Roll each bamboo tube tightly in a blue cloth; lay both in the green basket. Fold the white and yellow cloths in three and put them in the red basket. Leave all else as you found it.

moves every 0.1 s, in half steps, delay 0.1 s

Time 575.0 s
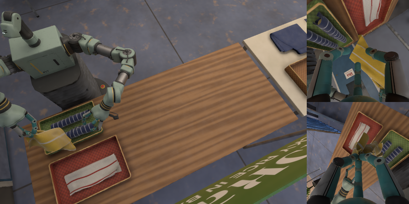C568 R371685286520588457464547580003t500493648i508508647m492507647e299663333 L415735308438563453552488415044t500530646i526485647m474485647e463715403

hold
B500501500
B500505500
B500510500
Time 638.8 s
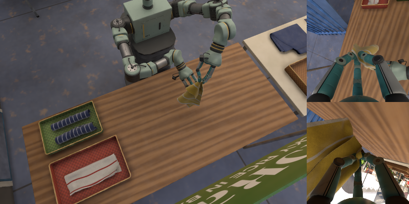C568 R566755375556554437574500567003t500493649i509506648m491506649e470718382 L560693354473577442409500542000t500509648i504494649m494495648e588674453

Rt500523486i474483481m524485481
hold
hold
hold
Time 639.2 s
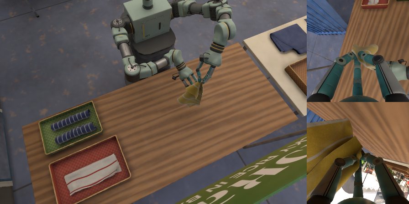C568 R566755375556554437574500567002t500495648i508507648m491507648e470718382 L560693354473577442409500542000t500509648i504494649m494495648e588674453

hold
hold
hold
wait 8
R492494509499496504500 L499498504500492502500e491512496
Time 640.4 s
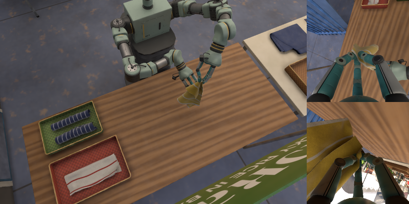C568 R566755375556554437574500567002t500495648i508507648m491507648e470718382 L560693354473577442409500542000t500509648i504494649m494495648e588674453

R484490517499492508500 L501498506501486506500
R472488529499486514500 L502498509502476509500
R463484536499484518500 L504496511504470513500
R454482540498482520500 L506496511505464515500
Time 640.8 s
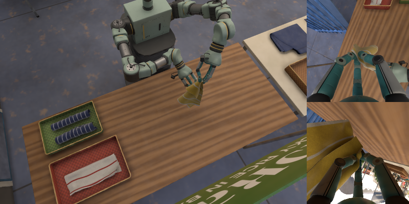C568 R564755378556556440571504570002t500495648i508507648m491507648e469717382 L561693355475577441406497535000t500509648i504494649m494495648e587675454

R447482541498482522500 L508498512505460517500
R440482535498480522500 L508500512507458518500
R436482528498480522500 L508500512507458518500
R433482522498480522500 L508500512507458518500
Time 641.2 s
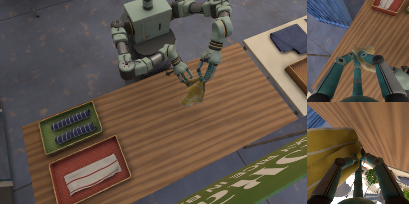C568 R556752383555562445563512577002t500495648i508507648m491507648e464710381 L563693356481576438402487514000t500509648i504494649m494495648e589674456

R430482513498482522500 L508500512505458517500
R430480505498482522500 L508500512505456517500
R429480497498482520500 L510500512505456517500
R431478487498482520500 L508502510507456518500
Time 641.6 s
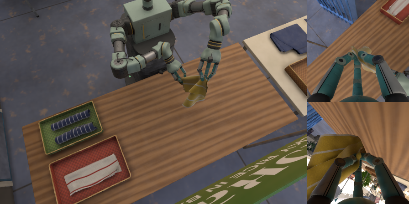C568 R545750385553568449553520583002t500495648i508507648m492507648e454705381 L564693357488577437403478491000t500509648i504494649m494495648e589672458

R433478479498482520500 L508502510507458518500
R438476472498482520500 L508502510507458518500
R441478466498482520500 L510502512507458518500
R444476461499484518500 L510502512505456517500
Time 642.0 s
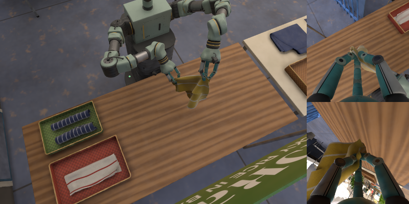C568 R535747382551573454542526587002t500495648i508507648m492507648e442702381 L566694359495579438410470468000t500509648i504494649m494495648e588670459

R449476456499484518500 L510504512505456517500
R454474453499484518500 L510504512505456517500
R459474447498484520500 L510506512507458518500
R464474444498484520500 L512506510507458518500
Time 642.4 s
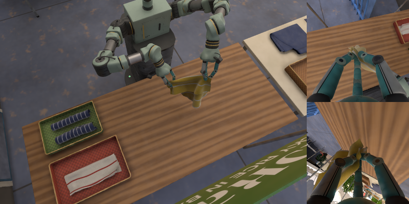C568 R527744375547577458531530590002t500495648i508507648m492507648e432701382 L568695360502580440424463447000t500509648i504494649m494495648e587668460

R468474441499484518500 L514506511506458520500
R473472440497482518500 L514508511506456520500
R477472439497482518500 L512508512505456519500
R483470438496482520500 L512510512507456518500
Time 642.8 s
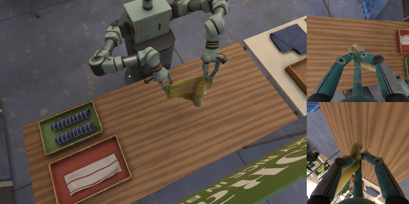C568 R521740365543581461519534592002t500495648i508507648m492507648e427701383 L570697361507583444442458430000t500509648i504494649m494495648e585668460

R490468437498484520500 L514510513505458517500
R495466438498484520500 L514512513507458518500
R500466437498482520500 L516512513505458517500
R504464438496482520500 L516514513507456518500
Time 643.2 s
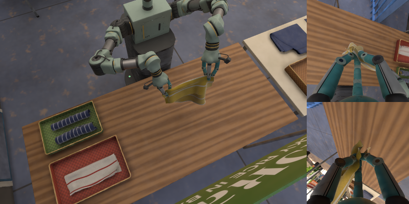C568 R519736355537586464507536593002t500495648i508507648m492507648e428700383 L572699363511585449464456418000t500509648i503494649m493495648e584667459

R506464438496480522500 L516516513507456518500
R511460441496480522500 L515518515507456518500
R514458448496480524500 L517520516507458518500
R513454466496478524500 L519522516505458517500
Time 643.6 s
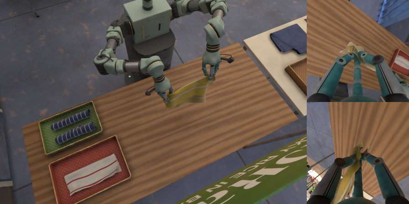C568 R520731345531589467493537592002t500495648i508507648m492507648e435698383 L575702365514588456489457410000t500509648i503494649m493495648e582667458

R509452483496478524500 L521526516505458517500
R506452499497478526500 L523532519505456517500
R505454507497478526500 L527540519507456518500
R506456509497480524500 L528548522507460518500
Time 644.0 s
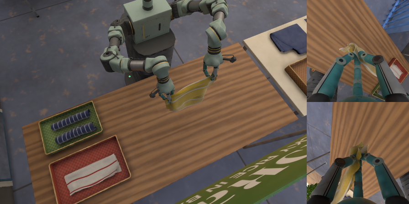C568 R521724342523592468477537590002t500495648i508507648m492507648e444693384 L578706367516591462514460410000t500509648i503494649m493495648e583668457

R508460510496482520500 L530552522505464515500
R510466510497486516500 L526548521504472513500
R508474510497488514500 L521542518502478509500
R505482507 L512526512503486507500
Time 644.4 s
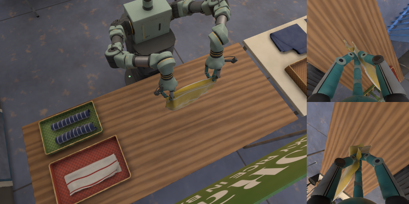C568 R523718343516594469464535587002t500495648i508507648m492507648e452688386 L583714370515593467534464413000t500509648i503494649m493495648e587671457

hold
hold
hold
hold
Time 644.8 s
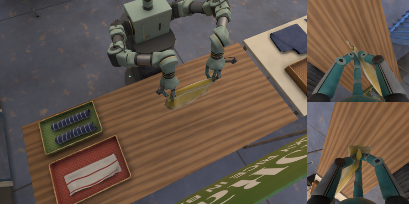C568 R523717343514594469461534586002t500495648i508507648m492507648e454686387 L584717371514594469539466414000t500509648i503494649m493495648e589673458

hold
hold
hold
hold
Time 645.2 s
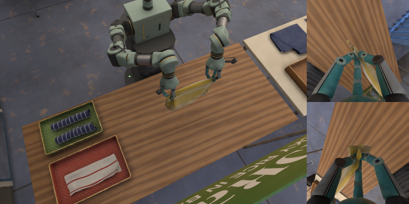C568 R523717343514594469461534586002t500495648i508507648m492507648e454686387 L584717371514594469539466414000t500509648i503494649m493495648e589673458

hold
hold
hold
hold
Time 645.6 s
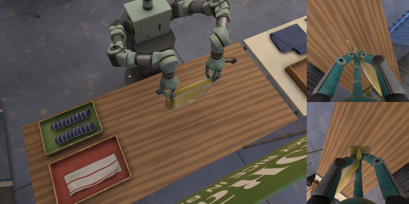C568 R523717343514594469461534586002t500495648i508507648m492507648e454686387 L584717371514594469539466414000t500509648i503494649m493495648e589673458

hold
hold
hold
hold
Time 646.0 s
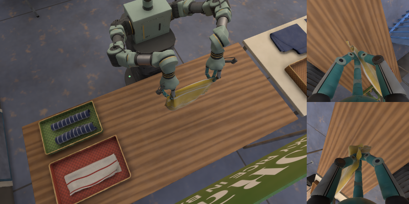C568 R523717343514594469461534586002t500495648i508507648m492507648e454686387 L584717371514594469539466414000t500509648i503494649m493495648e589673458

hold
hold
hold
hold
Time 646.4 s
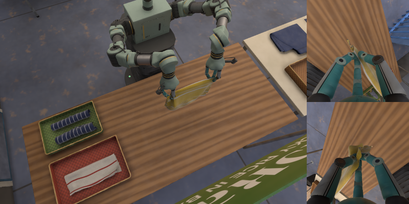C568 R523717343514594469461534586002t500495648i508507648m492507648e454686387 L584717371514594469539466414000t500509648i503494649m493495648e589673458

hold
hold
hold
hold
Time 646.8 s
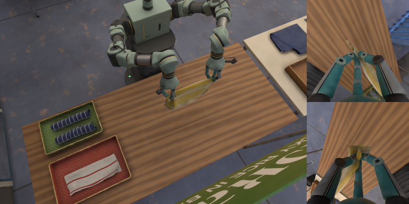C568 R523717343514594469461534586002t500495648i508507648m492507648e454686387 L584717371514594469539466414000t500509648i503494649m493495648e589673458

hold
hold
hold
hold
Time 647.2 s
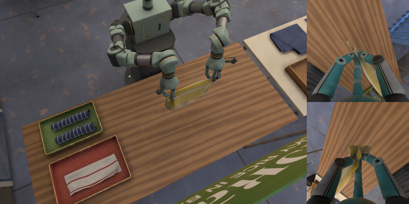C568 R523717343514594469461534586002t500495648i508507648m492507648e454686387 L584717371514594469539466414000t500509648i503494649m493495648e589673458

hold
hold
hold
R498498502500496502500
R498498502498492502500
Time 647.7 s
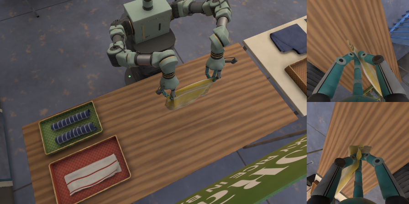C568 R523717343514594469461534586002t500495648i508507648m492507648e454686387 L584717371514594469539466414000t500509648i503494649m493495648e589673458

R496498501497486504500
R496498501497480506500
R494496501497478507500
R494496501497476507500
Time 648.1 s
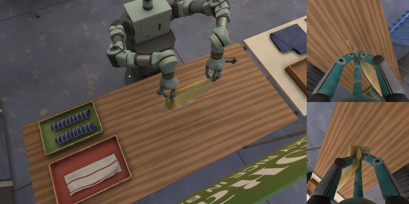C568 R523717343514594469454534582002t500495648i508507648m492507648e454687387 L584717371514594469539466414000t500509648i503494649m493495648e589673458

R494496501496476509500
R494498501497476507500
R496498501497480507500
R496498501497484506500
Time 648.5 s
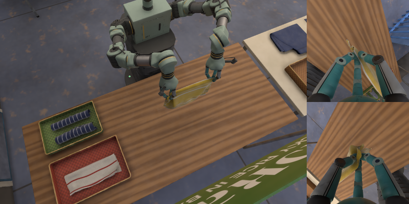C568 R522717343514594469444533576002t500495648i508507648m492507648e454688387 L584717371514594469539466414000t500509648i503494649m493495648e589673458

hold
hold
L501498504
hold
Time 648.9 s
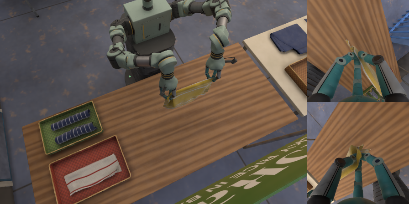C568 R522717342514594469438533571002t500495648i508507648m492507648e454689386 L584717371514594469539466414000t500509648i503494649m493495648e589673458

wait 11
B500496500
B500489500
B500482500
B500475499
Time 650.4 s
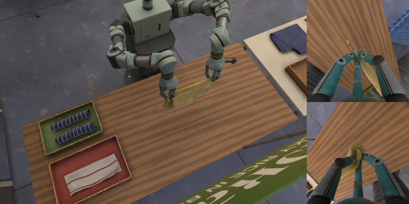C568 R522717342513594469438533571002t500495648i508507648m492507648e452689386 L583717370514594469539466414000t500509648i503494649m493495648e588673457

B500468499
B500461499
B500456499
B500451498
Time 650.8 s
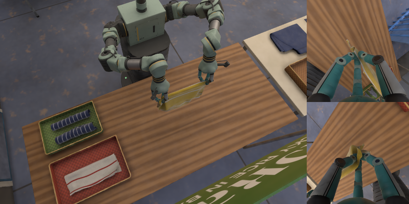C568 R510717337514594469438533571002t500495648i508507648m492507648e441689381 L571717365514594469538466414000t500509648i503494649m493495648e577673452

B500445498
B500440498
B500435498
B500432498
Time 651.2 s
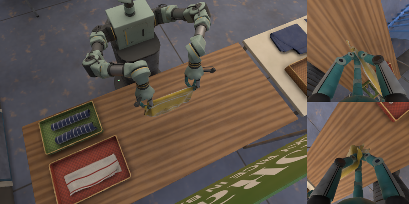C568 R490717328513594469438533571002t500495648i508507648m492507648e422689372 L552717356513594469538466414000t500509648i503494649m493495648e558673443

B500428498
B500426498
B500424498
B500423498
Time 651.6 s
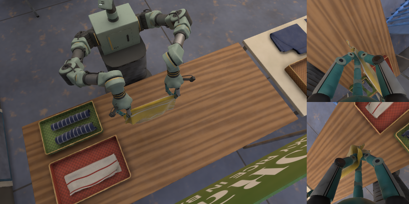C568 R467717317513594469438533572002t500495648i508507648m492507648e396689361 L529717345513594469538466414000t500509648i503494649m493495648e532673430

B500421498
B500421498
B500421498
B500423498
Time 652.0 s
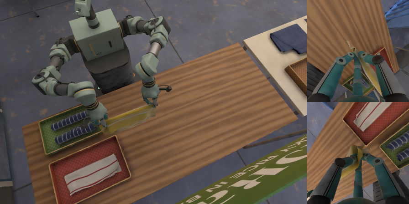C568 R434717303513594468439533572002t500495648i508507648m492507648e367689348 L496717330513594469537466414000t500509648i503494649m493495648e503673417

B500424498
R499496504 B500427498
B500429498
B500433498
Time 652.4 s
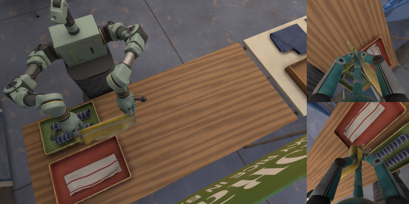C568 R405717291513594468439533572002t500495648i508507648m492507648e338689336 L467717317513594469537466413000t500509648i503494649m493495648e475673404

B500437498
B500441498
B500446498
B500452499
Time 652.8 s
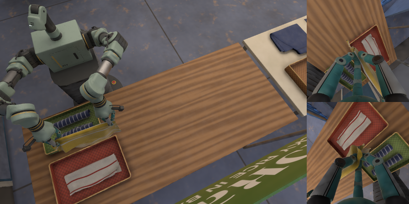C568 R383717281513594468440533573002t500495648i508507648m492507648e314689326 L446717308513594469536466413000t500509648i503494649m493495648e452673394

B500458499
B500464499
B500470499
B500477499
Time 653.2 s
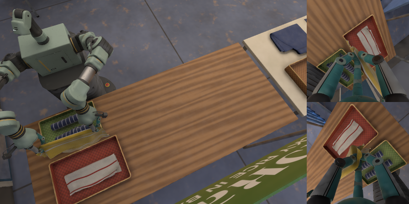C568 R364717273513594468440533573002t500495648i508507648m492507648e298689319 L427717299513594469536466413000t500509648i503494649m493495648e436673387

B500483500
B500491500
hold
hold
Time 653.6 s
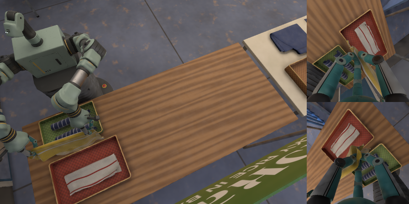C568 R357717270513594468440533573002t500495648i508507648m492507648e291689317 L420717296513594469536466413000t500509648i503494649m493495648e429673384

hold
hold
hold
R496498501
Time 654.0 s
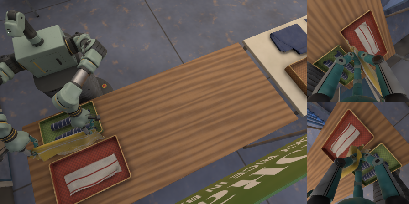C568 R358717271513594468440533573002t500495648i508507648m492507648e291689317 L421717297513594469536466413000t500509648i503494649m493495648e429673384

hold
hold
hold
R499496504
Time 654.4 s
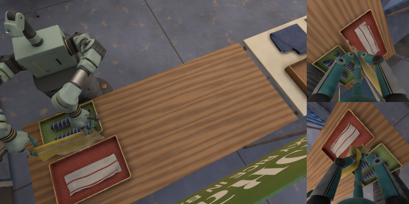C568 R358717270513594468440533573002t500495648i508507648m492507648e291689317 L420717297513594469536466413000t500509648i503494649m493495648e429673383

hold
hold
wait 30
R500500498 L500504502
R503506493498500500500 L502510498
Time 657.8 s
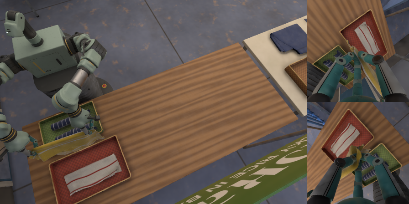C568 R358717271513594468440533573002t500495648i508507648m492507648e291689317 L420717297513594469536466413000t500509648i503494649m493495648e429673383

R507512487 L503520496498498500500
R510516481496498497500 L505526493
R510520480496498497500 L506532491
R510524478494496497500 L506534491498498498500
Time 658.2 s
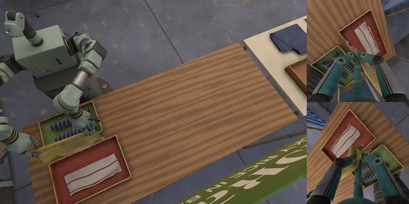C568 R359719268513594467440534573002t500495648i508507648m492507648e292690316 L421720295513594468536465413000t500509648i503494649m493495648e430674383

R510526478 L506534489
R510528478494498497500 L506536489496498497500
R510528478494498497500 L506536489
R510528480494498497500 L506536489496498499500
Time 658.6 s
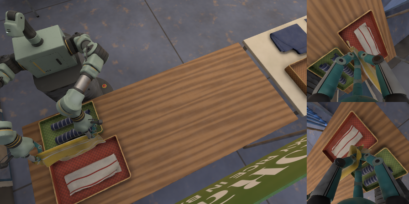C568 R361724264515593465439536571002t500495648i508507648m492507648e293694315 L422726293514593467537464414000t500509648i503494649m493495648e431677381

R508528481494498497500 L506536489
R507528483494498497500 L506536489496498499500
R507532485494498497500 L506536489
R505534487494500497500 L506538489496498497500
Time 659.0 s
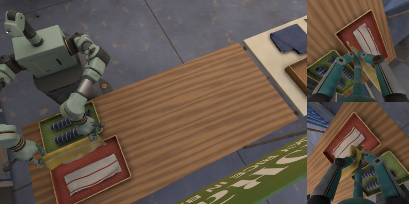C568 R363729261517591463439539569002t500495648i508507648m492507648e294699313 L423732291515593466537463415000t500509648i503494649m493495648e432680380

R504536489494500497500 L506538489496498497500
R504536489493500497500 L506536489494500497500
R505532487493500497500 L507534487494500497500
R507530483493500497500 L509530485494500497500
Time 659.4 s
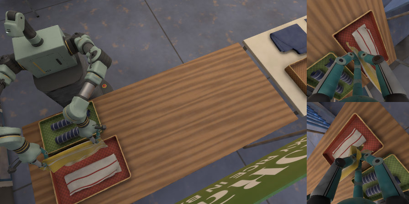C568 R364735258518590460440542568002t500495648i508507648m492507648e293703312 L424738289516592464537461416000t500509648i503494649m493495648e433684378

R510524480491500496500 L510526480493500497500
R511522476491500496500 L513524476491500496500
R513518472489500496500 L515520472489500496500
R514516470489500496500 L516518470489500496500
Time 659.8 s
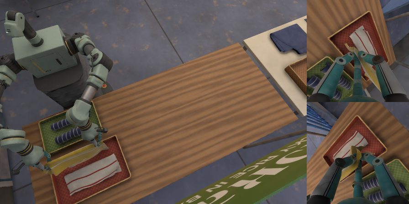C568 R365739254520588456441546566002t500495648i508507648m492507648e293707311 L425743285518590461536457418000t500509648i503494649m493495648e434687377

R514516470489500494500 L516516470489500494500
R512516470489500494500 L514518470489500494500
R511518472489500494500 L514518470489498494500
R511520472489500496500 L514520470489498496500
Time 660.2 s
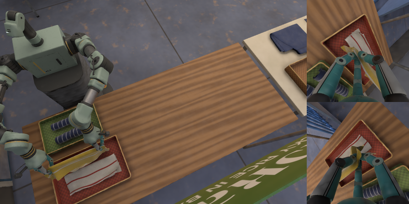C568 R368742249522585451442551563002t500495648i508507648m492507648e295711310 L428746280520587455535451420000t500509648i503494649m493495648e434690375

R511518474489500496500 L513518474489500496500
R510516478491500496500 L512516478491500496500
R509512483493500497500 L510512481493500497500
R507508487494500497500 L509508487494500497500
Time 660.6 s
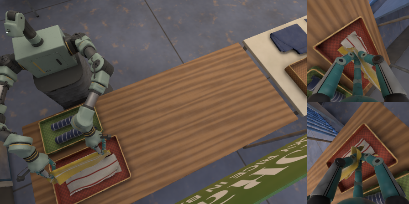C568 R370745244524581447443556560002t500495648i508507648m492507648e296715310 L430749275522584451534446423000t500509648i503494649m493495648e434694373

L503504493
L502500498
hold
hold
